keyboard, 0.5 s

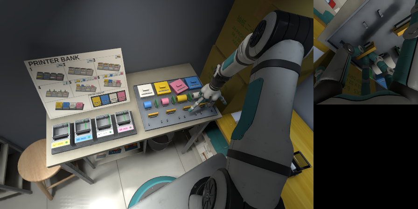R 358 778 543, 0 100 1, -27 -1 96, 12, tips 0 -14 147, 113 -37 129, 8 11 147, -8 11 147, -113 -37 129. Base. Camera 815, 8 83 55, 100 -10 0

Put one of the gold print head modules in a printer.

> x12 thumb 0 18 -12 index -4 1 3 middle -10 -14 -10 ring 11 -15 -11 little 4 2 3
